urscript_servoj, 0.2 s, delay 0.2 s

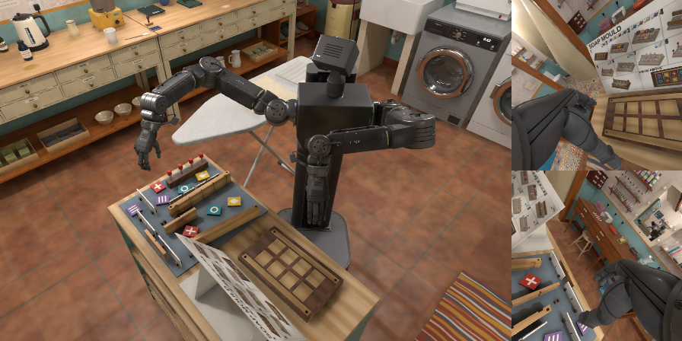R joints 45 122 -48 90 116 -55 -6, 335 -638 1125, 0 1 -100, 95 -31 0, 55, tips 13 6 105, 20 73 105, 5 73 105, -9 34 56, -18 33 50. L joints 117 6 -99 96 79 -81 93, 488 -91 1093, 0 0 -100, -100 0 0, 81, tips 13 10 103, 18 -89 104, 3 -90 105, -11 -90 102, -24 -88 86. Torso joints 704. Base. Camera 1194 -193 1936, -72 -7 -70, -8 100 -2
servoj([0.7921, 2.1372, -0.8319, 1.5776, 2.0286, -0.9677, -0.1021]) # right
rq_move(80) # right
set_thumb([0.013, 0.006, 0.105]) # right
set_index([0.020, 0.073, 0.105]) # right
set_middle([0.005, 0.073, 0.105]) # right
set_ring([-0.009, 0.034, 0.056]) # right
set_little([-0.018, 0.033, 0.050]) # right
servoj([2.0499, 0.0961, -1.7355, 1.6814, 1.3830, -1.4122, 1.6155]) # left
rq_move(0) # left
set_thumb([0.013, 0.010, 0.103]) # left
set_index([0.018, -0.089, 0.104]) # left
set_middle([0.003, -0.090, 0.105]) # left
set_ring([-0.011, -0.090, 0.102]) # left
set_little([-0.024, -0.088, 0.086]) # left
set_torso([0.704])
set_base([0.000, 0.000, 0.0000])

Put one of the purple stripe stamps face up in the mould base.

servoj([0.6789, 1.9172, -0.7678, 1.0925, 1.9902, -1.0088, -0.2603]) # right
rq_move(79) # right
set_thumb([0.013, 0.005, 0.105]) # right
set_index([0.020, 0.074, 0.105]) # right
set_ring([-0.009, 0.034, 0.055]) # right
set_little([-0.017, 0.033, 0.050]) # right
servoj([2.0484, 0.0963, -1.7371, 1.6828, 1.3819, -1.4113, 1.6168]) # left
set_torso([0.705])
set_base([0.000, 0.000, 0.0006])
